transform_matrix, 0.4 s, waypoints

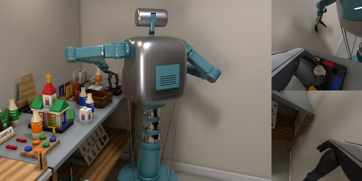R 249 -350 0, -9 0 -100, 100 0 -9, 96, tips 15 -12 123, 21 106 124, 4 106 125. L 345 133 64, -19 -2 -98, -24 97 2, 31, tips 15 -21 124, 21 -67 126, 4 -68 125. Base. Camera -1434 978 664, 82 -48 -31, -49 -87 4
right matrix: 0.000 0.996 -0.092 0.249 1.000 0.000 0.001 -0.350 0.001 -0.092 -0.996 0.000; gripper: 0.096; thumb: 0.015 -0.012 0.123; index: 0.021 0.106 0.124; middle: 0.004 0.106 0.125
left matrix: -0.951 -0.241 -0.193 0.345 -0.241 0.970 -0.025 0.133 0.193 0.023 -0.981 0.064; gripper: 0.031; thumb: 0.015 -0.021 0.124; index: 0.021 -0.067 0.126; middle: 0.004 -0.068 0.125
base: 0.000 0.000 0.000

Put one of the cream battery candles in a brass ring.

left matrix: -0.952 -0.243 -0.185 0.345 -0.243 0.970 -0.026 0.133 0.186 0.020 -0.982 0.055; gripper: 0.017; thumb: 0.015 -0.032 0.122; index: 0.021 -0.060 0.123; middle: 0.004 -0.064 0.124
